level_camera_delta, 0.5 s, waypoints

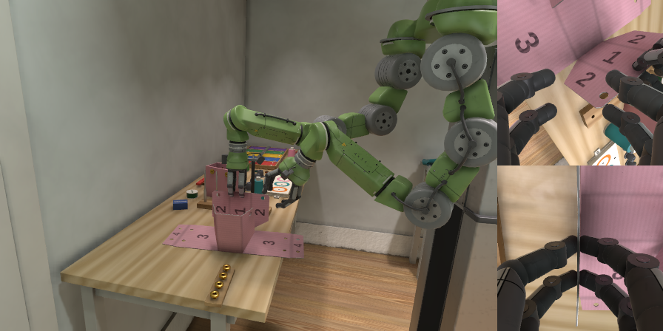R -31 362 1023, 0 100 0, -12 0 -99, 0, tips 19 -6 146, 18 5 146, -18 3 145, -18 -8 145. L 92 340 948, -47 82 32, -68 -57 46, 45, tips 19 30 147, 18 -30 147, -18 -31 147, -18 31 147. Base. Camera 487, 1 25 97, 100 -2 0

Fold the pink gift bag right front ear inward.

R501504501500500500501t500530479i500459468m500460467r500540469 L509521577500500500501t500500500i500500500m500500500r500500500 B500500500
